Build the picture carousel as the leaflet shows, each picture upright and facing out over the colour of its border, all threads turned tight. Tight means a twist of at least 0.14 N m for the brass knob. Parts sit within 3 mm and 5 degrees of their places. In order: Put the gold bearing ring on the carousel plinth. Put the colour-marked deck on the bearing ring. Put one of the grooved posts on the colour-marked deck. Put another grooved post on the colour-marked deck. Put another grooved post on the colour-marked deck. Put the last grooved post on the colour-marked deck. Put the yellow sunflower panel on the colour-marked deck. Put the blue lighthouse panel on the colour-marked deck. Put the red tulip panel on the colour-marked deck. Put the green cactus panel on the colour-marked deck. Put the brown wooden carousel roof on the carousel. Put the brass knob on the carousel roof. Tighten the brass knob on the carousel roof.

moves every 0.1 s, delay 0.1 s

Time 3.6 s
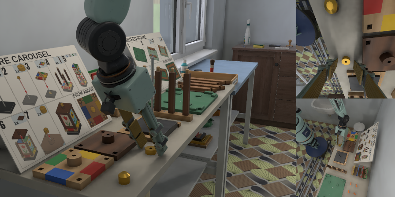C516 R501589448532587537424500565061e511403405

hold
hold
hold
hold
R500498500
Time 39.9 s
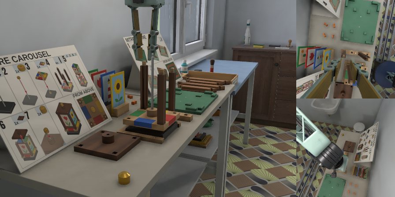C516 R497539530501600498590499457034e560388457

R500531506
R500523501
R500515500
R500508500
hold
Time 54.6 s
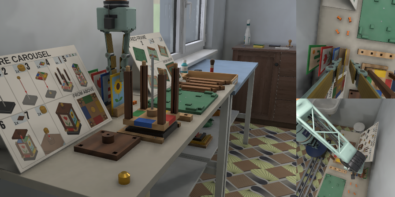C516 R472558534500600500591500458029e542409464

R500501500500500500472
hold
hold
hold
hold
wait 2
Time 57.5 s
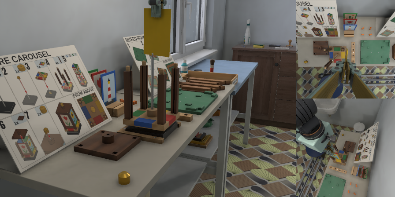C516 R508500506498600502552499586002e580359428

R502510494498495499500
R501512498
R500510500
R499505500500500500500
hold
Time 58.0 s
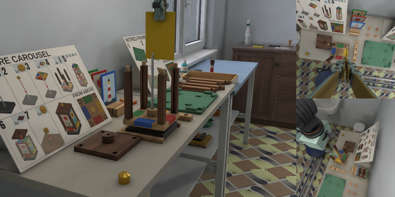C516 R509503502500600500543501590002e579359428

hold
hold
hold
R501500500
R502502500
R501504500
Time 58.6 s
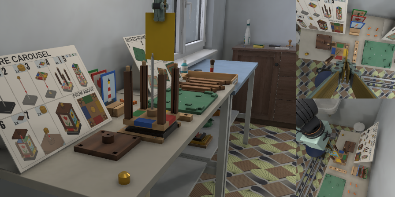C516 R509503502500600500543500590002e579359428

R500505500
R500506499
R500506499
R500506500
R500506500
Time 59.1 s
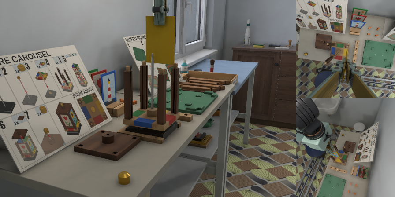C516 R510506502500600500543500590002e579360429

R500506500
R500506500
R500505500
R500504500
R500502500
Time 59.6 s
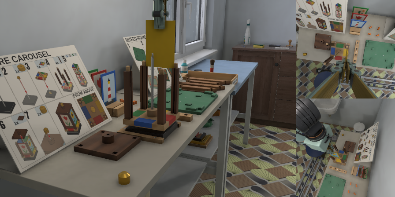C516 R510509502500600500543500590002e578361430

hold
hold
R500507500
R500516500
R500525501
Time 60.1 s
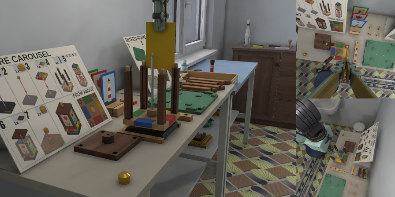C516 R510512502500600500543500590002e577361430

R500529500
R500532500
R500532500
R500531500
R500532500
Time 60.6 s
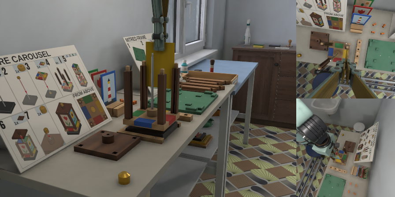C516 R509528502500600499543500590002e572367436

R500531500
R500529499
R500525499
R501519500
R500512500
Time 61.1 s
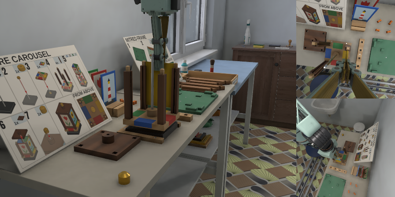C516 R509544502500600500543500590002e566373442

R500507500
R500504500
hold
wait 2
R500500500500500500514
hold
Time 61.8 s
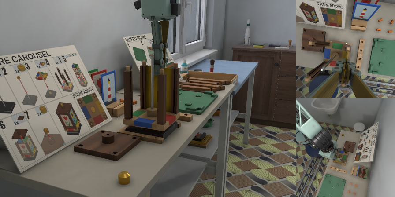C516 R509547502500600500543500590002e564375444

hold
hold
hold
hold
R500495500
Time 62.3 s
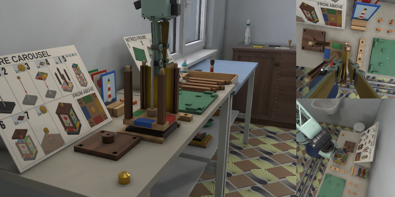C516 R509547502500600500543500590020e564375444

R500488500
R500480500500499500500
R498475502500497500500
R491473509500491500500
R480473519500480499500
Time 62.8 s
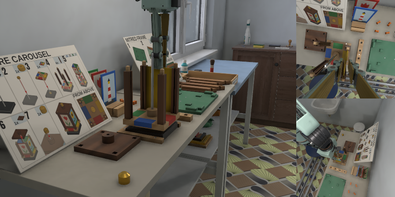C516 R509539502499600500541500591020e567372441

R469480529499470499500
R460489534499462500500
R454501536499458500500
R452511534500458500500
R451518534501457501500
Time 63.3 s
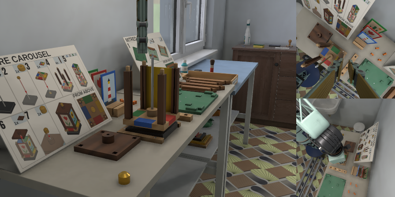C516 R492530517501600498485502599020e560380447

R453522534501457502500
R456524533501459502500
R460528531502462502500
R468529525502469503500
R479530517502479503500
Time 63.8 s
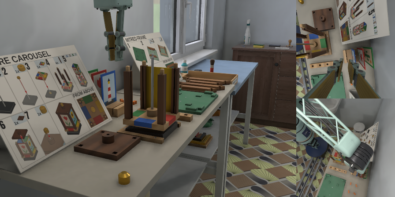C516 R469540534503600497421504561020e542406461

R489530510502488502500
R495530504
R499526501
R501518500
R501510500
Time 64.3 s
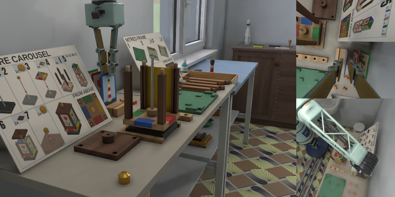C516 R462555539502600499410503543020e536419466

R500505500
hold
hold
R500500500500500501480
hold
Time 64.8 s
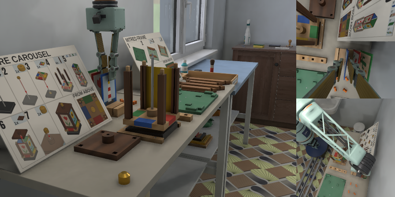C516 R463558539501600499410501543020e536419466

R501500500500500500500
R500501500
hold
hold
R500496500
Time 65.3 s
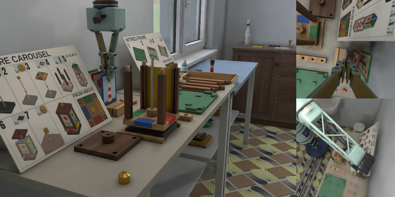C516 R463558539501600499410501543002e536418466

R500488500
R501477499
R502468499500501500500
R509460495500506500500
R518453489499513499500
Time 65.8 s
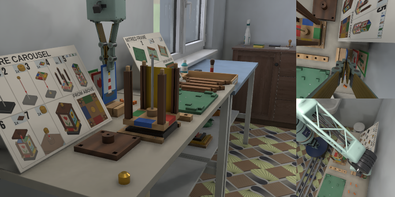C516 R463547538500600500410500544002e538413464

R525448483499520499500
R527447477499525499500
R525448472499529499500
R522448467498532499500
R519450463498535498500
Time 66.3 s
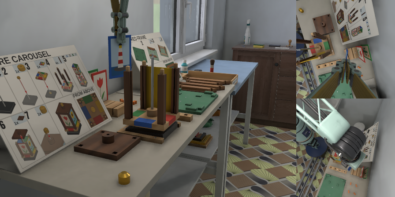C516 R476520527499600501438498578002e552389452

R517453459497537498500
R515456456497538498500
R514460454498537499500
R515467450498536498500
R519475446498533498500
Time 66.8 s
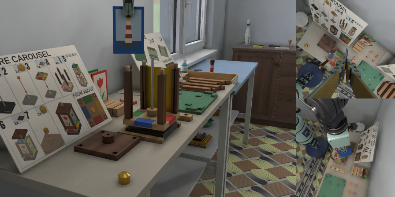C516 R485497504498600502502498600002e566368432

R521487445498528499500
R522501448498521499500
R519515458497514499500
R514524473497507499500
R508526487
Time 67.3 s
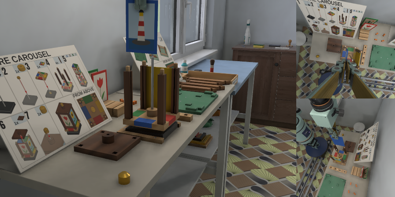C516 R496496479499600502542499591002e578354414

R503521495
R500512499499500499500
R500505499
hold
hold
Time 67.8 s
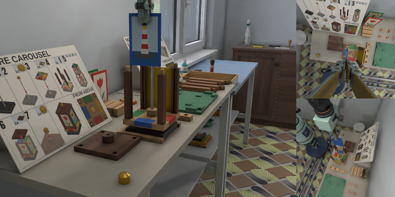C516 R497504476500600500542500591002e576356415

hold
hold
R499500501500501500500
R499502501
R499504501
R500505500
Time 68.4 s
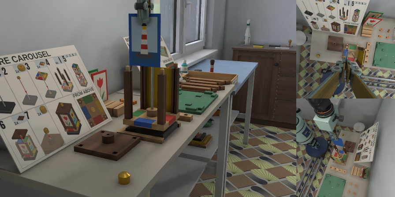C516 R497504477500600500543500590002e575356415

R500505500
R500506500
R500506500
R500506500
R500505500
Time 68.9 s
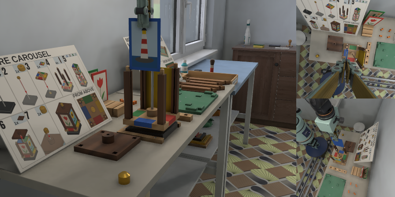C516 R497507477500600500543500590002e574357416

R500506500
R500506500
R500505500
hold
hold
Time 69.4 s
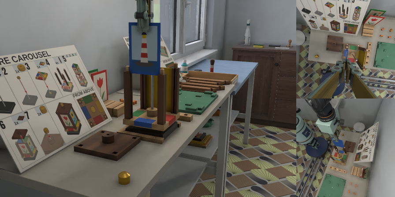C516 R497510477500600500543500590002e573358417

R500507500
R500516500
R499525500
R500529500
R500531500
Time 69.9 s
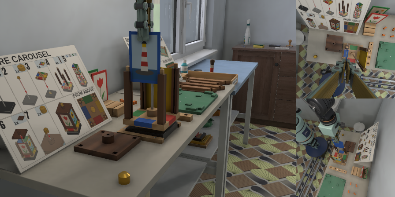C516 R497518477501600500543500590002e570360419

R500532500
R500531499
R500531500
R500531500
R500531500
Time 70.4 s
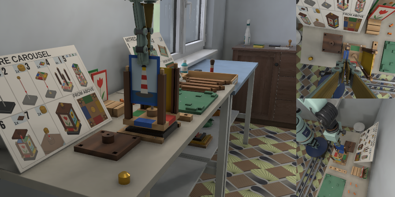C516 R497535477501600500543500590002e563366425

R500525500
R501518500
R500512500
R500508500
hold
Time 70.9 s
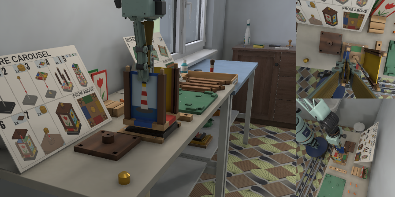C516 R497546477500600500543500590002e557371429

hold
hold
hold
hold
R500501500500500500514
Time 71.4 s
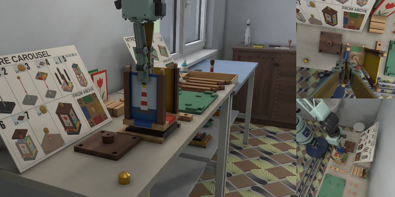C516 R497547477500600500543500590002e557372430

hold
hold
hold
R500499500
R500492500
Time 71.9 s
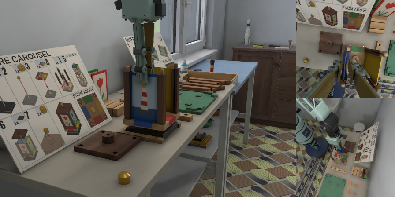C516 R497547477500600500543500590020e557372430

R500484500
R498475502500501500500
R494470505500503500500
R485470517500509500500
R475474530500517500500
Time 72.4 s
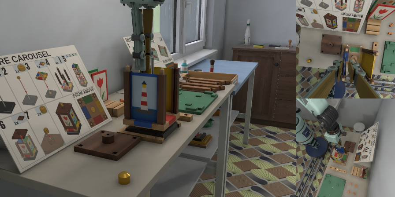C516 R495535478499600501546500589020e561368426

R468484542499526499500
R466492549499533499500
R466501554500539500500
R468507555501542501500
R469511555502542501500
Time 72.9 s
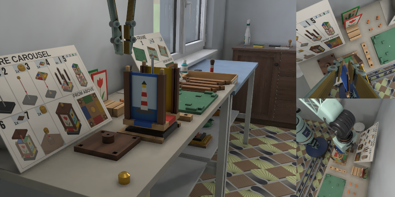C516 R479529502502600498587499550020e554378437

R470516555502542501500
R470518554502539501500
R470520552503535501500
R469524549503531501500
R471527545503526501500
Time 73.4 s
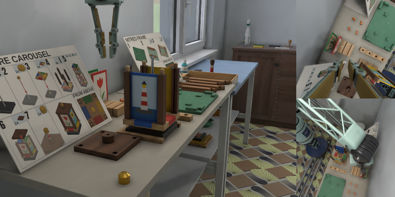C516 R462537530503600498598497481020e541403456

R477530534503518502500
R485533522503511502500
R492532511
R497530504502501502500
R500522501
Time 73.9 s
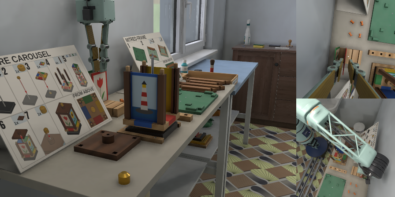C516 R454553543503600498590497458020e532427467

R500516500
R500509500
hold
hold
hold
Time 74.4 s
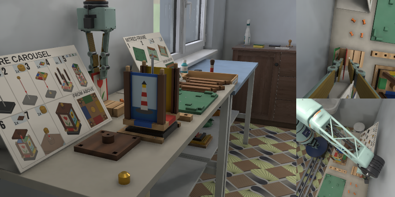C516 R454558543501600499591499458020e531428468

R500501500500500500480
hold
hold
hold
hold
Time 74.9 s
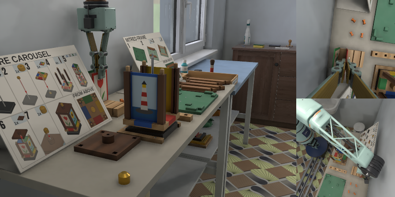C516 R454558543501600499591499458002e531428468

hold
R500499500
R500493500
R500484500
R501474499
R504468498
R515461493
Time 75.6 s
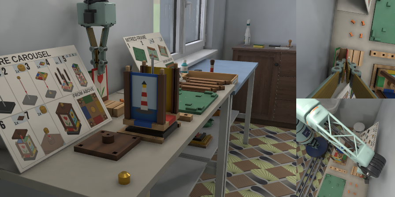C516 R454554543501600500591499458002e533425467

R526457487
R534454482
R538455479
R539457476
R539457474
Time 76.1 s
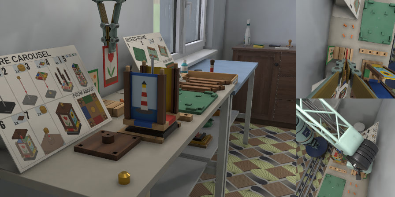C516 R468530536499600501591501458002e545400458

R538457471
R536459469
R535460465
R533461463
R532463459498500498500
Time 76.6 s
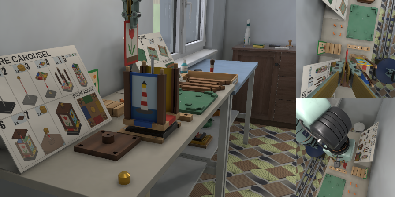C516 R488508520499600501591502458002e564374442

R531467456
R532474454
R533482453
R533496455
R532508460
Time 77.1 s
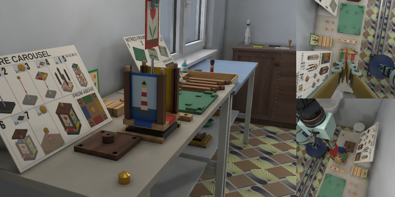C516 R505492496499600502591502458002e582355421

R524520472
R514525484498500499500
R504523495
R501516499
R500508500
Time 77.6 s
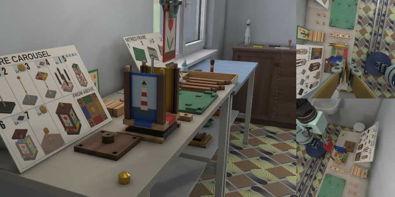C516 R516502483500600500591500458002e587351415

hold
hold
hold
hold
R500500499
hold
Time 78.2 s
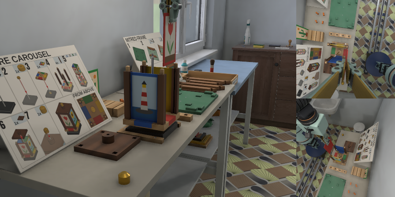C516 R516504483500600500591500458002e586352416

R500502499
R500505500
R500506500
R500506500
R500506500
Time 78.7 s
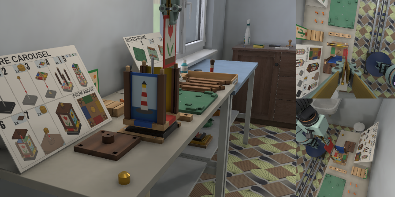C516 R516505483500600500591500458002e585352416

R499506500
R500505500
R500505500
R500506500
R500506500
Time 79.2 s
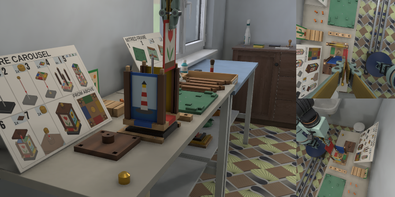C516 R516509483500600500591500458002e584353417

R500504500
hold
hold
R500507500
R500515500
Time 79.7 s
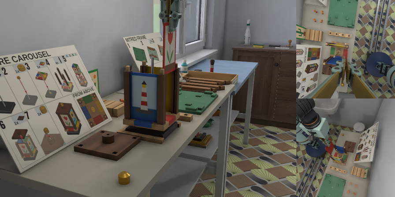C516 R516510483500600500591500458002e583354418

R500525500
R500529500
R500532500
R500531500
R500532500
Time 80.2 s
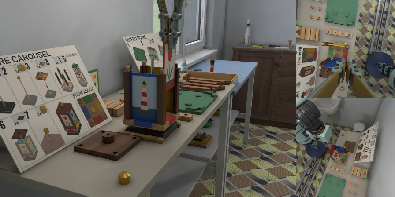C516 R516525483501600500591499457002e578358423

R500531500
R500531500
R500529500
R500525500
R500519500
